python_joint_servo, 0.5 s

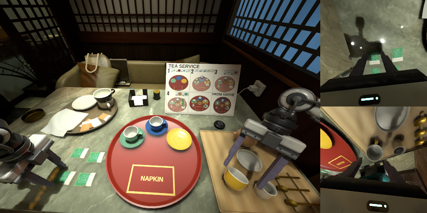R joints 89 76 -96 114 -62 89 -100, 294 -275 103, -38 35 -85, -68 -73 0, 88. L joints 99 89 -113 125 -98 78 -58, 324 392 34, 1 0 -100, 100 -7 1, 55. Torso joints 288. Base. Camera 154 -1 515, 75 -1 -66, -2 -100 0
right.servo_j([1.552, 1.320, -1.678, 1.990, -1.087, 1.551, -1.752])
right.gripper.move(0.088)
left.servo_j([1.722, 1.550, -1.977, 2.173, -1.716, 1.354, -1.004])
left.gripper.move(0.055)
torso.move(0.288)
base.move(0.000, 0.000, 0.000)

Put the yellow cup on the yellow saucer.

right.servo_j([1.491, 1.297, -1.794, 1.960, -1.163, 1.404, -1.821])
right.gripper.move(0.061)
